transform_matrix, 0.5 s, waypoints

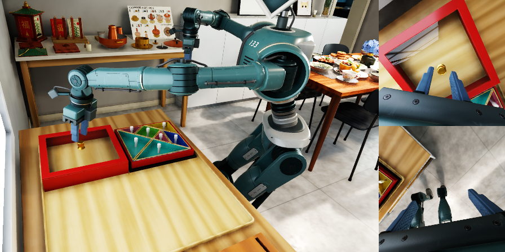R 373 -185 236, 0 0 -100, 0 -100 0, 110. L 664 331 110, 17 -3 -99, -18 -98 0, 36. Base. Camera 255 1090 617, 6 -87 -49, -99 -11 8
right matrix: 1.000 0.000 0.000 0.373 0.000 -1.000 0.000 -0.185 0.000 0.000 -1.000 0.236; gripper: 0.110
left matrix: 0.970 -0.180 0.165 0.664 -0.177 -0.984 -0.032 0.331 0.168 0.002 -0.986 0.110; gripper: 0.036
base: 0.000 0.000 0.000

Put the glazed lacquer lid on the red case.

left matrix: 0.969 -0.180 0.172 0.664 -0.178 -0.984 -0.029 0.329 0.174 -0.003 -0.985 0.083
